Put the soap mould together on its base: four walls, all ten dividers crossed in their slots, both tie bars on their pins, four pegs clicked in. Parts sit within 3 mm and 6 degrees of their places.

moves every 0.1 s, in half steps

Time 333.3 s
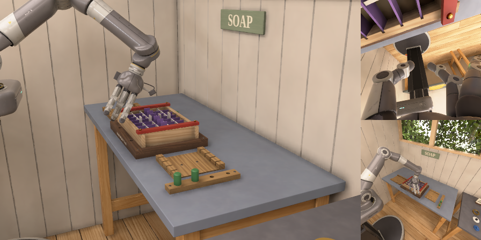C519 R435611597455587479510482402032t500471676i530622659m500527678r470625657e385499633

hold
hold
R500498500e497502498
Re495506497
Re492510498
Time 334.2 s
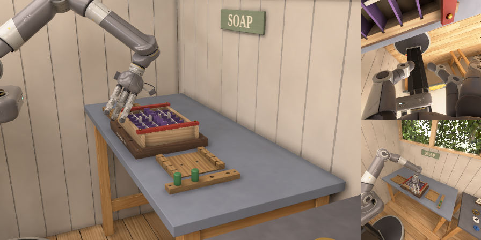C519 R435611597455587480510482402032t500471676i530622659m500527678r470625657e382503632

Re488520493
Re488522493
Ri500504496e488524493
Re489524491
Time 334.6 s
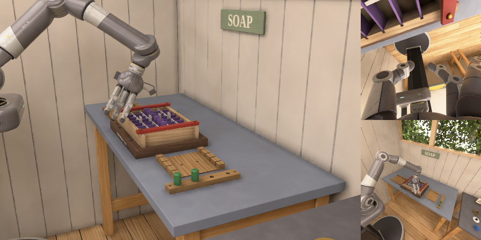C519 R435610597455587480510482402032t500471676i530622659m500527678r470625657e379507630

Re489524491
Re489524491
Re489524491
Re491526492
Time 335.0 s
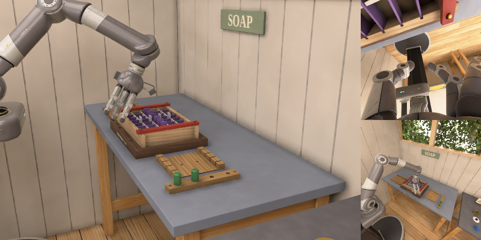C519 R435610597455587480510482402032t500471676i530622659m500527678r470625657e376513628

Re491526492
Re491526492
Re491528492
R500502500e492530490
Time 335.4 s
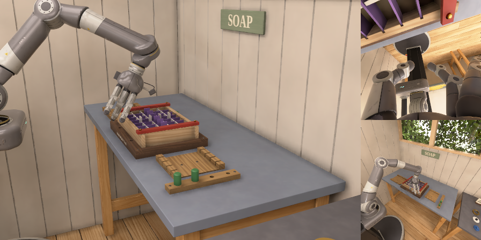C519 R435610597455587480510482402032t500471676i530622659m500527678r470625657e374518627

Re493526491
Re496520495
Re498516496
hold
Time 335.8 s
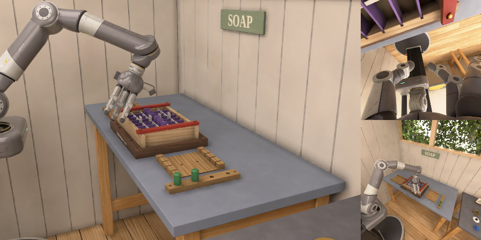C519 R435611597455587480510482402032t500471676i530622659m500527678r470625657e372523625

Re499508497
hold
hold
hold
